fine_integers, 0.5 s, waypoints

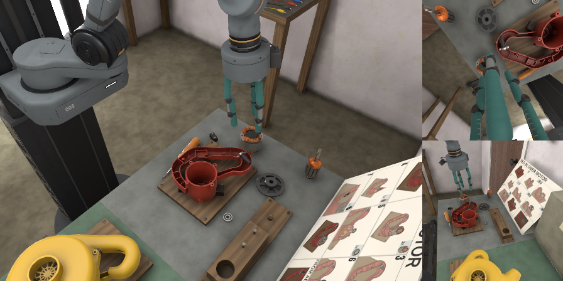R 537 233 139, 14 4 -99, 22 -98 -1, 57. Camera 825 -267 670, -43 53 -73, 77 64 2
53732,23265,13901,-30853,-3435,-2226,5701

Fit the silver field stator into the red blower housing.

53052,26872,9501,-30773,6479,110,0
